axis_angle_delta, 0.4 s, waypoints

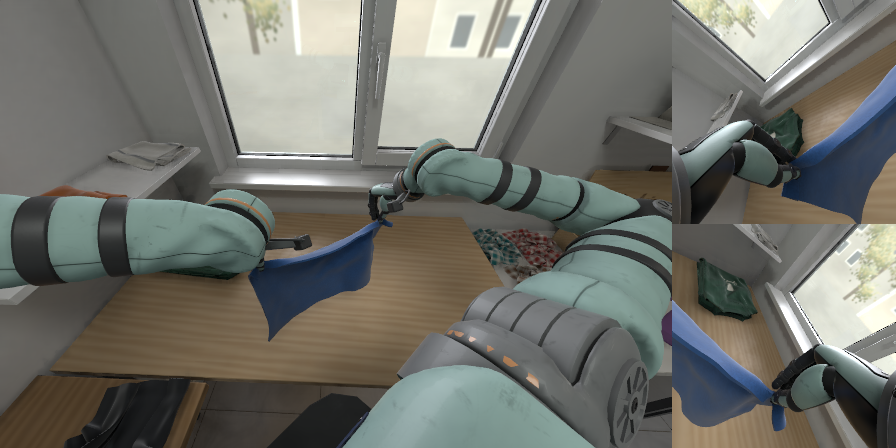R 320 -406 1191, 4 0 -100, 98 -17 4, 1, tips 10 32 105, 17 46 105, 4 45 106. L 372 -125 1191, 4 -1 -100, -97 24 -4, 0, tips 14 -31 105, 18 -44 106, 3 -43 104. Base. Head -40 40. Camera 65 -58 1532, 58 -49 -65, -64 -77 1

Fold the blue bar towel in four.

right position: -0.1 0.0 0.0; rotation: -0.67 0.74 0.00 0.5; gripper: 0.0; thumb: 0.5 2.0 -0.8; index: -0.1 -1.2 -0.5; middle: 0.0 -0.7 -0.3
left position: -0.1 0.0 0.0; rotation: -0.14 0.71 -0.70 0.1; gripper: 0.0; thumb: 0.1 -2.1 -0.9; index: -0.2 1.6 -0.7; middle: 0.1 0.3 -0.2
base: -1.6 0.3 -14.3
head: 0.1 0.0
